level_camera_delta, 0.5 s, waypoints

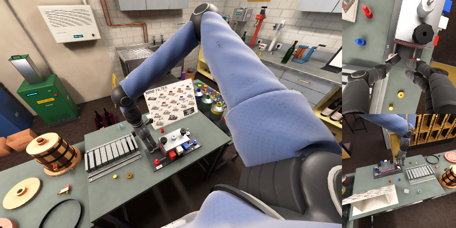R -136 644 438, 19 98 -1, 62 -13 -77, 35, tips 0 -30 176, 15 29 178, -15 27 178. Base. Camera 776, 0 67 74, 100 0 0

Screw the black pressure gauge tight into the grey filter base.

R501505521486424500482t500508498i500494498m500493498 B500500500
